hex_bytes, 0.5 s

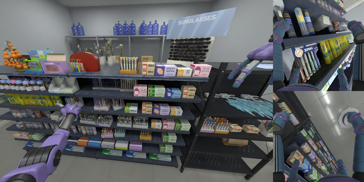R 586 158 423, 0 100 0, -99 0 -16, 195, tips 0 -110 179, 109 0 179, 0 109 179, -109 0 179. L -683 567 730, -71 44 56, -41 38 -83, 195, tips 0 110 179, 110 0 179, 0 -110 179, -110 0 179. Camera 1562, 0 43 90, 100 0 0

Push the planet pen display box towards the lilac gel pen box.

8018008008008008000008008008008008008008008008008008008008338367B47547DE76D00580080080080080080080780C80D800800800
